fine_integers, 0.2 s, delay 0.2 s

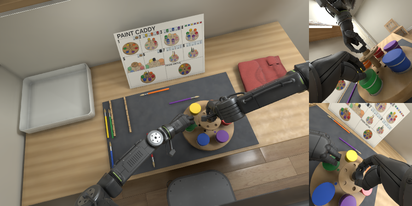R 408 -67 136, -26 5 -96, 96 -13 -27, 20, tips 9 23 104, 21 54 105, 6 57 105, -9 36 47, -18 35 43. L 416 17 86, 21 -53 -82, -31 76 -57, 3, tips 13 -33 104, 20 -48 105, 5 -48 105, -8 -34 55, -18 -33 50. Base. Camera 195 154 894, 40 0 -91, -22 -97 -9
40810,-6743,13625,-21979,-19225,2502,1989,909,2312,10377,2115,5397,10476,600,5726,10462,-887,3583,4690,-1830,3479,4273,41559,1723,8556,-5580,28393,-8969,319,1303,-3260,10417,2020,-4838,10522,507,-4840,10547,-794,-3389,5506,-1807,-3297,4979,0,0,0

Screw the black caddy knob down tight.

40976,-6739,13658,-26583,-11473,1544,497,1885,5591,8892,1710,3900,9878,453,3999,9763,-909,3605,4660,-1771,3397,4333,41611,1710,7818,-5578,28407,-8916,2786,896,-773,10603,2024,-4850,10526,506,-4851,10553,-794,-3390,5513,-1796,-3296,4985,7,7,3
